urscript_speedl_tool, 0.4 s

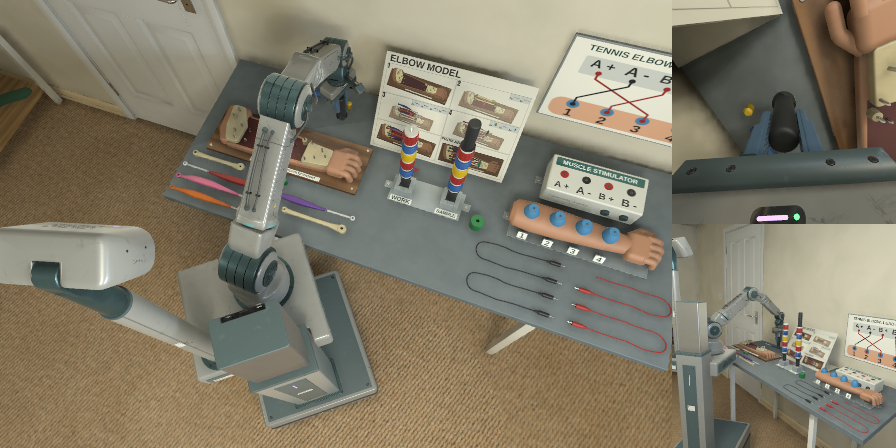R -80 1214 911, 0 100 0, -63 0 -77, 28. Base. Camera 1324, -7 92 39, 100 8 0

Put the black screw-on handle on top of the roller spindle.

speedl(in_tool([0.113, 0.069, -0.184, 0.01, 0.03, -0.52]), a=5)
rq_move(214)
set_base([0.000, 0.000, 0.000])
